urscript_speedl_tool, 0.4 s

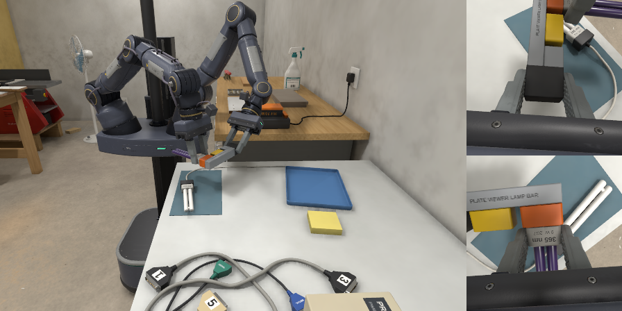R -99 359 797, 15 98 -9, -58 1 -81, 36. L 1 357 877, -44 67 -60, -81 0 59, 39. Camera 479, 0 40 91, 100 -1 0

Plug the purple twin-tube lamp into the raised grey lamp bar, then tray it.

speedl(in_tool([0.005, 0.000, 0.004, 0.03, 0.02, 0.02]), a=5) # right
rq_move(193) # right
speedl(in_tool([0.001, 0.015, 0.000, -0.14, 0.01, 0.11]), a=5) # left
rq_move(255) # left
